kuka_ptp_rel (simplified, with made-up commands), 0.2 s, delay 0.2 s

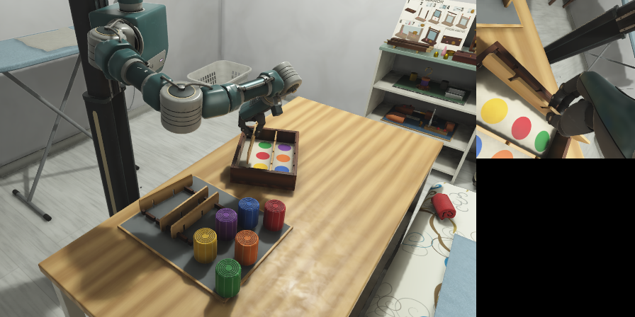R joints 80 33 -83 88 113 -101 -135, 472 -55 105, 9 28 -95, -98 -13 -13, 0, tips 16 41 123, 22 55 122, 5 55 121, -10 40 66, -21 39 59. Torso joints 635. Base. Camera 688 -1043 689, -21 80 -56, 96 28 4

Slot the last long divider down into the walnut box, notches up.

PTP_REL {A1 -0.42, A2 0.17, A3 -0.06, A4 0.44, A5 -0.63, A6 0.72, A7 -0.11}
